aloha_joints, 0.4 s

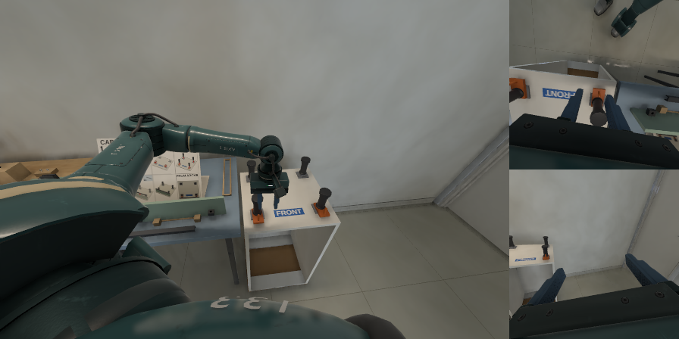R joints -32 8 81 138 110 -73 113, 245 -425 1066, 96 24 -12, 26 -89 38, 110. L joints 83 50 -96 107 -94 80 -89, 431 208 886, -4 -4 -100, -56 83 -1, 40. Torso joints 395. Base. Head 33 39. Camera 101 47 1334, 65 42 -63, 54 -84 0
[1.456, 0.877, -1.670, 1.859, -1.636, 1.401, -1.562, 0.37, -0.556, 0.133, 1.415, 2.401, 1.919, -1.271, 1.975, 1.00, 0.395, 0.000, 0.000, 0.000, 0.576, 0.682]

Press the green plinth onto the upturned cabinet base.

[1.460, 1.020, -1.680, 1.921, -1.607, 1.358, -1.174, 0.37, -0.556, 0.135, 1.416, 2.402, 1.920, -1.271, 1.978, 1.00, 0.394, 0.000, 0.000, 0.000, 0.575, 0.682]
